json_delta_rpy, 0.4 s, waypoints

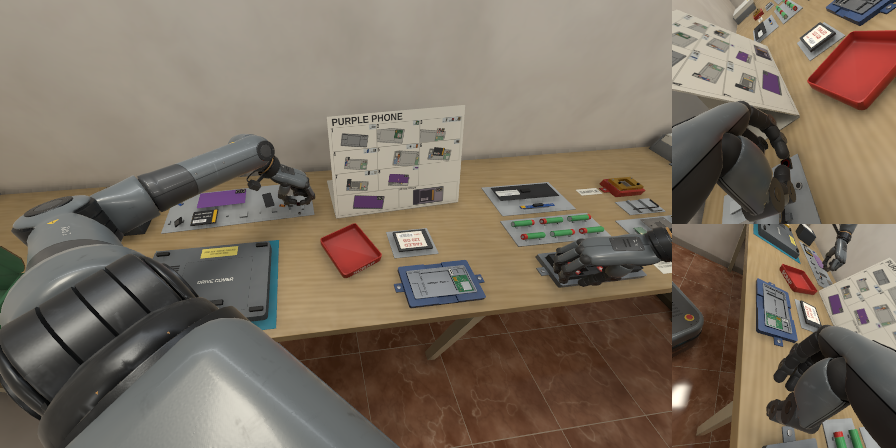R 651 -221 100, 0 -1 -100, -24 97 -1, 21, tips 17 28 124, 25 66 125, 6 66 125, -14 66 121. L 494 463 63, 0 0 -100, -78 63 0, 0, tips 17 -36 107, 25 -59 108, 6 -44 65, -13 -42 58. Base. Head 36 49. Camera 113 46 606, 53 38 -76, 59 -81 0

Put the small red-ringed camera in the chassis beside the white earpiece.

{"right": {"position": {"x": 0.0, "y": -0.2, "z": -0.1}, "rotation": {"roll": 0.0, "pitch": -0.1, "yaw": 0.0}, "thumb": {"thumb_x": 0.2, "thumb_y": 0.7, "thumb_z": 0.1}, "index": {"index_x": -0.3, "index_y": -0.2, "index_z": 0.2}, "ring": {"ring_x": -0.4, "ring_y": -0.1, "ring_z": 0.0}}, "left": {"position": {"x": -42.7, "y": -91.5, "z": 4.2}, "rotation": {"roll": -0.6, "pitch": 0.2, "yaw": 1.5}, "thumb": {"thumb_x": 0.3, "thumb_y": -2.8, "thumb_z": -1.1}, "index": {"index_x": 0.2, "index_y": 2.1, "index_z": -1.5}, "middle": {"middle_x": 0.0, "middle_y": 0.0, "middle_z": -0.1}, "ring": {"ring_x": 0.1, "ring_y": 0.0, "ring_z": -0.1}}, "head": {"pan": -0.1, "tilt": 0.0}}
